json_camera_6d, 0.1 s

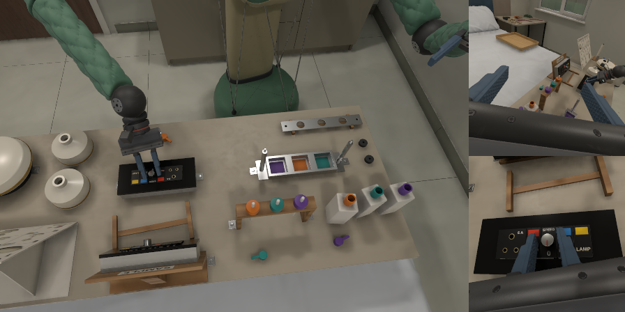R -239 48 854, 19 93 32, -96 25 -13, 30. L 423 -146 545, -78 62 -13, -61 -68 42, 110. Camera 835, 0 -48 -88
{"right": {"position": [-0.239, 0.048, 0.854], "rotation": [0.197, 0.284, -0.938, -0.961, 0.245, -0.128], "gripper": 0.030}, "left": {"position": [0.423, -0.146, 0.545], "rotation": [-0.171, -0.405, -0.898, -0.605, -0.676, 0.420], "gripper": 0.110}}

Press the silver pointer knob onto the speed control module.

{"right": {"position": [-0.240, 0.048, 0.853], "rotation": [0.202, 0.291, -0.935, -0.961, 0.243, -0.132], "gripper": 0.030}, "left": {"position": [0.423, -0.148, 0.545], "rotation": [-0.170, -0.407, -0.897, -0.605, -0.675, 0.421], "gripper": 0.110}}
